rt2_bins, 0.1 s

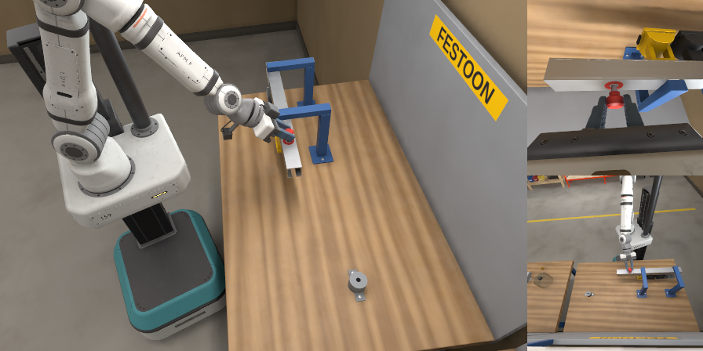R 259 494 1025, 12 69 -71, -98 18 0, 26. Base. Camera 871 165 1714, -58 23 -78, 44 89 -6

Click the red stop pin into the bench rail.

0 128 128 123 128 128 128 221 128 128 128
